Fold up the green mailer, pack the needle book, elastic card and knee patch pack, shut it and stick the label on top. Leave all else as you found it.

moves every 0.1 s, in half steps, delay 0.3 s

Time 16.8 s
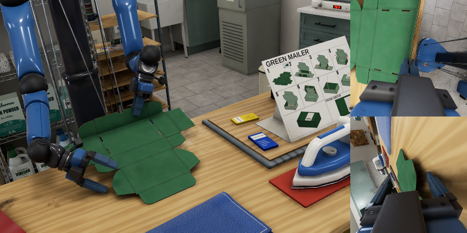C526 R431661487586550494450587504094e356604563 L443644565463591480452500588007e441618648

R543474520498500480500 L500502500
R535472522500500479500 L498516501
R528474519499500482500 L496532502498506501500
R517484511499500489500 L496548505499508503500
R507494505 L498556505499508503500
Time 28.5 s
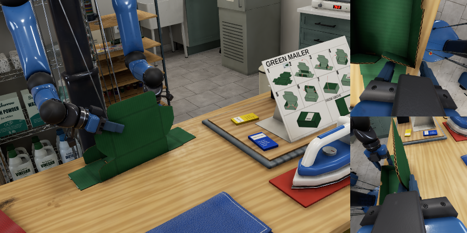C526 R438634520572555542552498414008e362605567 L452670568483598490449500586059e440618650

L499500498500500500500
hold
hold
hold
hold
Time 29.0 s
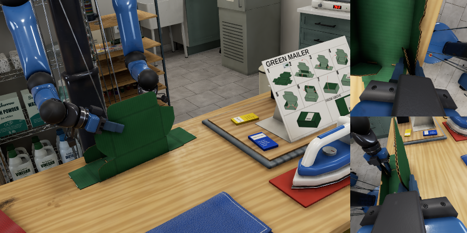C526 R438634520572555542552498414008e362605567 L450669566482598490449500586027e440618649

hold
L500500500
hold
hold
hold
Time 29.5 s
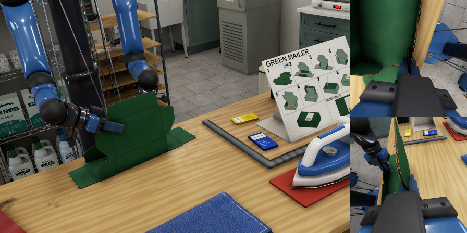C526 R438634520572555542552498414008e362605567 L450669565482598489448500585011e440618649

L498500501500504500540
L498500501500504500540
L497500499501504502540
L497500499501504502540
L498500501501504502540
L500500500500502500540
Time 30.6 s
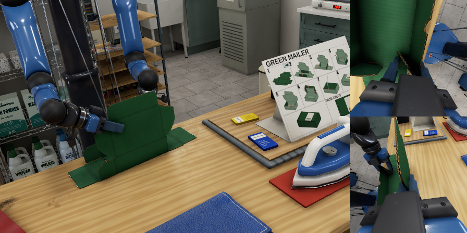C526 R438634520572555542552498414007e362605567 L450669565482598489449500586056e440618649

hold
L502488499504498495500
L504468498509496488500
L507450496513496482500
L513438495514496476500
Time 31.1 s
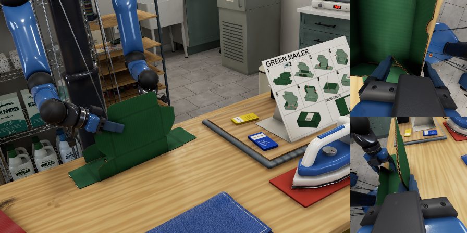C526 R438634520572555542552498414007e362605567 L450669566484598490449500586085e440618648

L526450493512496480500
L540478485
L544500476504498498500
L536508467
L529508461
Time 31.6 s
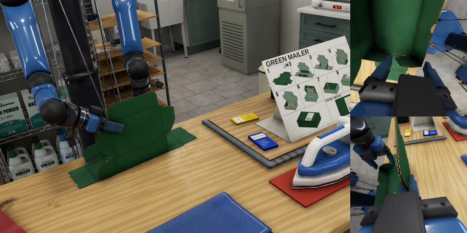C526 R438634520572555542551498414007e362605567 L455656564500600499446500584085e441616640

L524508464
L516512475
L508512489
L503512496
L500516500
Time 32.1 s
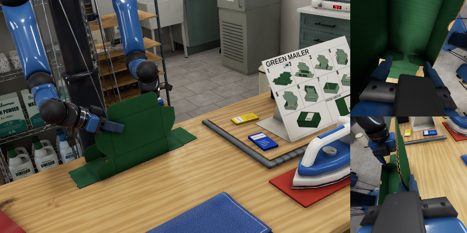C526 R438634520572555542551498414007e362605567 L462658556499600501445499584085e444613632

L501518502
L499522503
L499526503499500498497
L497528504
L497532504499500498496
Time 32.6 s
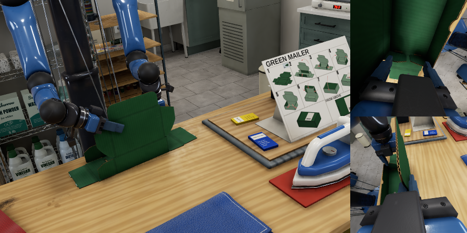C526 R438634520572555542551498414007e362605567 L463658554499600501445499584084e445613630

L497536506
hold
L496536509
hold
hold
R503502496500500500500
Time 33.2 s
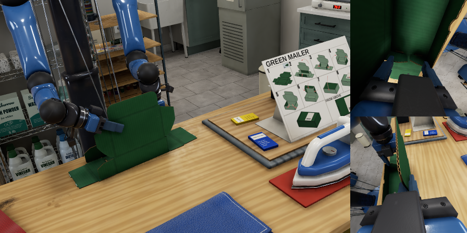C526 R438634520572555542551498414007e362605567 L464659554501600500445501584078e444613630

hold
hold
hold
R503502496503502501510
R503502496503502501505
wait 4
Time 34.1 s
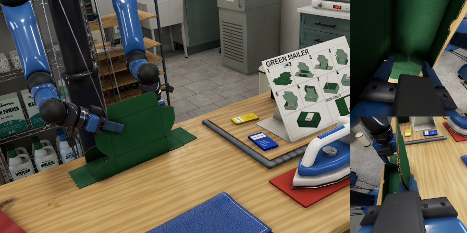C526 R438634520572555542552497415007e362605567 L464659554501600500445501584078e444613630

hold
hold
R498508492500500504500
R483522486496500514500
R470534478489498522503
R459538470486496528500
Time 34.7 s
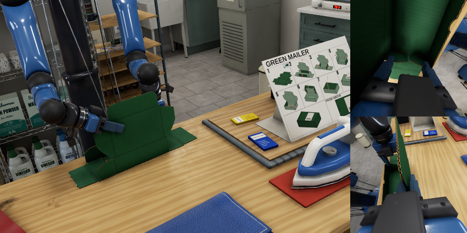C526 R438634520573554542551498414012e362605567 L464659554501600500445501584078e444613630

R458534468483490527500
R470526473485474522500
R484516479490458515495
R499508485497442506500
R508504489499438503500
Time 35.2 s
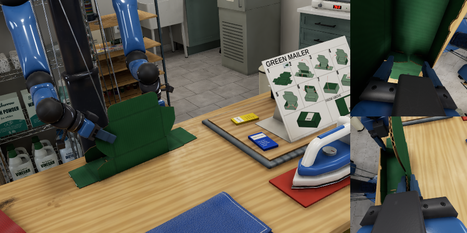C526 R429641515559571538555499416015e362604565 L464659554501600500445501584078e444613630

R507502492500450500492
R504500495500470500500
R497496495499498503500
R491490491500524500504 L496536509501500502500
R481480485500548500500
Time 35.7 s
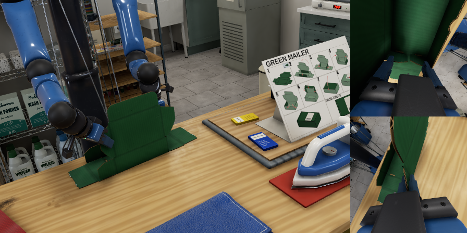C526 R428643512532576556587499451008e373587549 L464659554501600500445501584078e444613630

R470466478500560500500 L496536509
R458448468502548499500
R453446460503536496500
R463492454510538485500
R476540447515546474497
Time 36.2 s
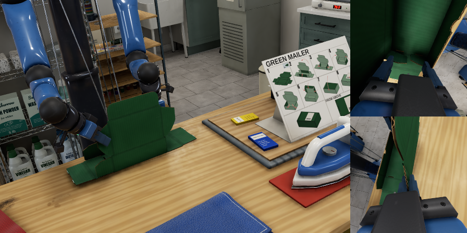C526 R423638510547577543568500427012e363598557 L463659554500600499446501584079e444613630

R488574449514548476500
R499590457508546486494
R510600467503540494500
R518596479500532500492
R528580496499522503500
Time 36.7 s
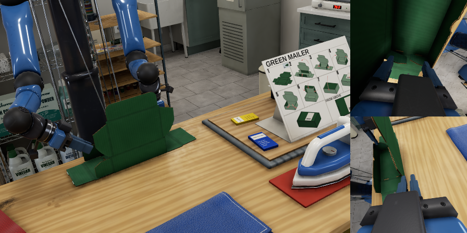C526 R415644497572564527535500406012e354602559 L463659553500600499446501584078e444613630

R536560512497514504500
R540544524
R534532529
R507518535
R483508539
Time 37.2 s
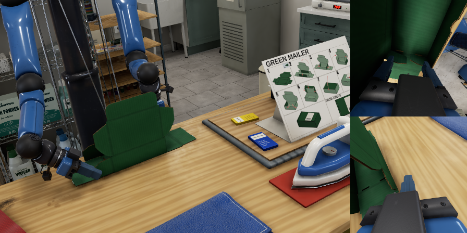C526 R421664496576564511514499401000e356605564 L463659553500600499446501584078e444613630

R473504542
R479502545
R492504548
R504504550
R521504548
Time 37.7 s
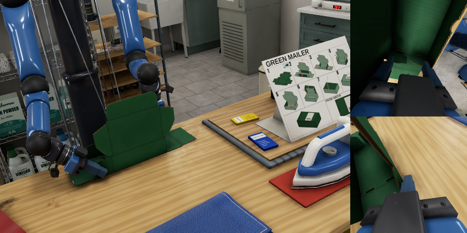C526 R419667507576564510514499401000e352612577 L463659553500600499446501584078e444613630

R535502540
R547502524
R552502512
R549502498
R534502488
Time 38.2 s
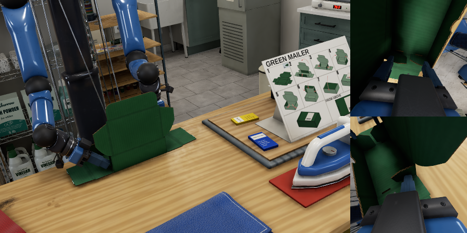C526 R423668520576564510514499401000e351615587 L463659553500600499446501584078e444613630

R500502496
R469500506
R442500502
R424500494
R415500490503494501500
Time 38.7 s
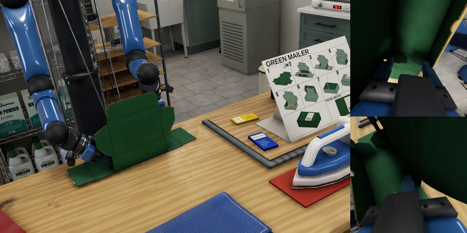C526 R429668521576564510514499401000e352615587 L463659554500600499445501583079e444613630

R410500494503484501500
R407500509500468500500
R408504532500456500500
R427506554501452502500
R452506567501454502500
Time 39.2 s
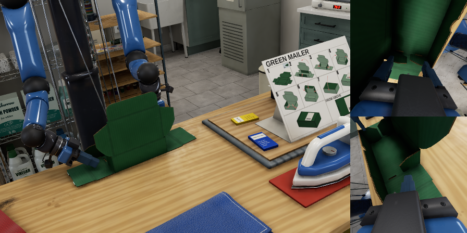C526 R406667521575564517522500402000e346616587 L463659554500600499445501583078e444613630

R489506563501466502500
R519504551501478502500
R539502529501488502500
R545502503
R541502475
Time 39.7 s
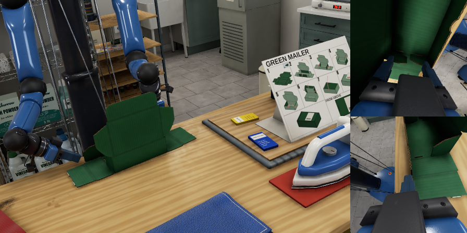C526 R392668536564564542556499417000e345616589 L463659554500600499445501583078e444613630

R538502457
R544502460
R553500471
R557500492500500500500
R555500509
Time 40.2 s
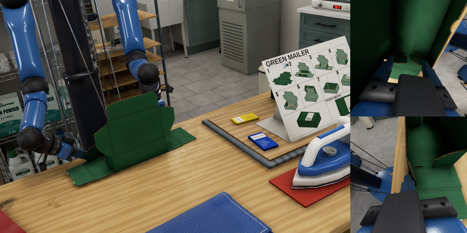C526 R403668533562564545559500419000e349614581 L463659554500600499445501583078e444613630

R548502526
R539502538
R523502538
R512502526
R502504495
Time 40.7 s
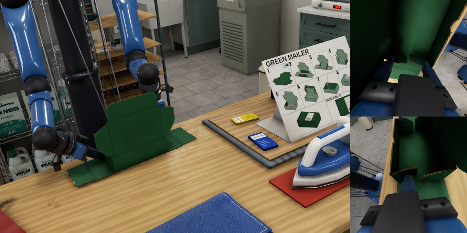C526 R415668534562564545559500419000e352613581 L463659554500600500445501583078e444613630

R493502463
R477498437
R460492426
R445488423504504503500
R438488429510512506500
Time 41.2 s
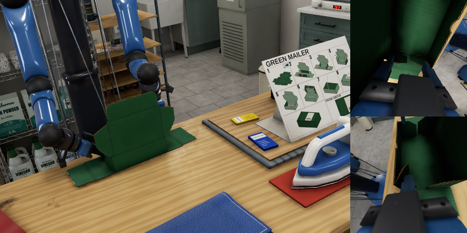C526 R417668537562564545559500419000e352614583 L463659554500600499445501583078e444613630

R450492445528530514500
R466498462544548522500
R473500471551556527500
R474500473554558528500
R474500473554560528500
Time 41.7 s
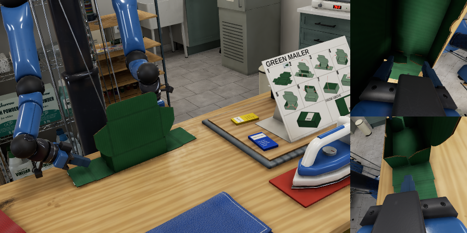C526 R402664518565562544544517412000e349608567 L463659554500600499445501583078e444613630

R474500473555560529500 L499534510
R472502474556560528500
R473504471554560528500 L499532510
R475508475550556525500
R480508479541546521500 L499530510
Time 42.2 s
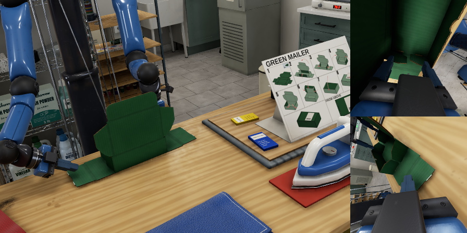C526 R393664511572559536484565426000e345607566 L463659554500600499445501583078e444613630

R489506488525526512500
hold
hold
hold
hold
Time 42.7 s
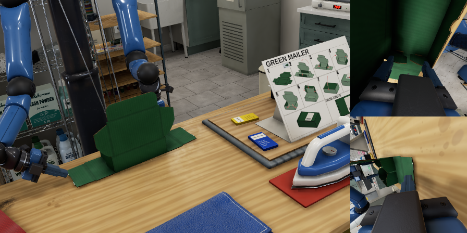C526 R387665506575560528449579466000e342608566 L463659554500600499445501583078e444613630

hold
R505504497
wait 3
R500520496501502502500 L499530510503502501497
R497536495
R497526495 L497528511
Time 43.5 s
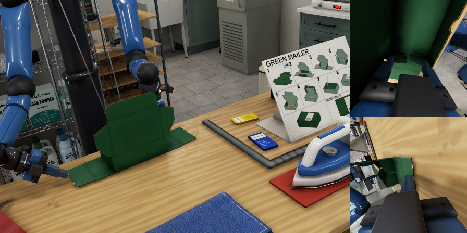C526 R388665506575560528449579465000e343607566 L463659554500600499445501583078e444613630

L497528511503502501497
L499526510
L500526512503502501496
L500524512
L499524510
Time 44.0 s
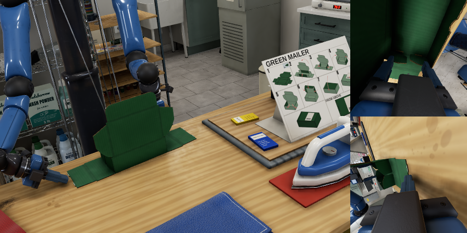C526 R387670505575561528449579466000e342606564 L463659554500600500445501584077e444613630

hold
L499522510
hold
hold
L503522510497502506500
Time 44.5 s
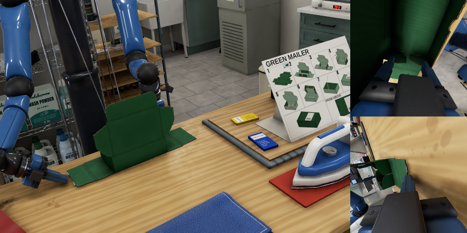C526 R387670505575561527449579466000e342606564 L463659554500600500445500584075e444613630

L506522511493502513500
L510522510490504519500
L513522511487504523500
L512524509488504520500
R504502500 L508524507492504515500
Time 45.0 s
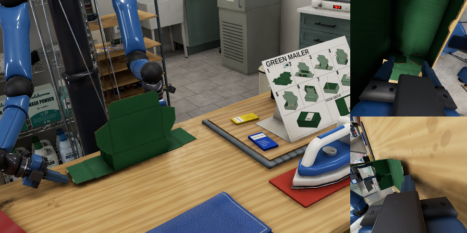C526 R387670505575561527449579466000e342606564 L464659554494600496446500584075e445613632

R515502508500502500500 L503522505496504509500
R526502518
R530502522500504500500
R529502520 L497522504504502498500
R518502513 L496522502506502494500
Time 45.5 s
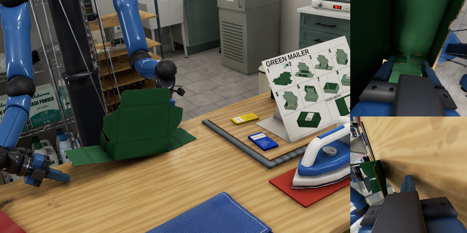C526 R390670508575561527448579466000e343608567 L466659555479597486447501585075e448614636

R509498504502500499510 L493522499509502488500
R510482501502500499506 L489522497515502481500
R516462505501500502523 L486522496517502477500
R527446512499500503500 L488522495515502481500
R539440522497500504540 L491522496510502485500
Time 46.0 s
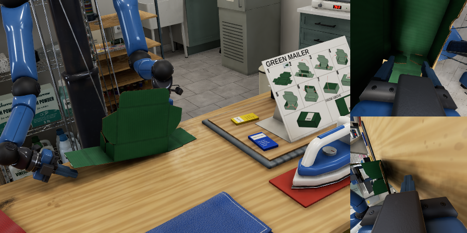C526 R394668512575560526448579467000e345611572 L465659555488599492447500585075e446614633

R552450529494500510540 L495522498505502493500
R559464534491500516540
R562476535488504516538 L498522501502500499500
R560486531486506512500
R554496523484506509500 L501522502501500502500
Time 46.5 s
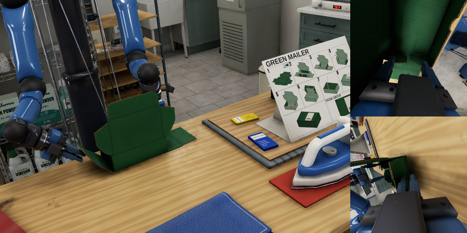C526 R404655517571566523443574465019e347614581 L463659554500600500448500585074e444613630

R547504515485506506497
R543512513484508509500
R541520509480508513500 L498522501
R536530503472508520500
R530536500466510525504
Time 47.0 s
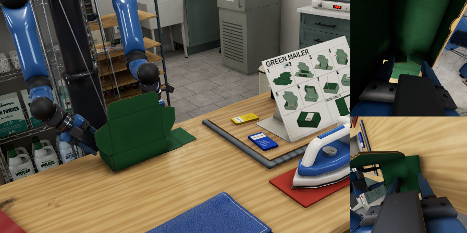C526 R417653525564576508433562459049e349617592 L463659554501600500448500585073e444613630

R522534495459508529500
R519536492458506532500
R512536489457506535500
R507534487456504536493
R504528486463500532500
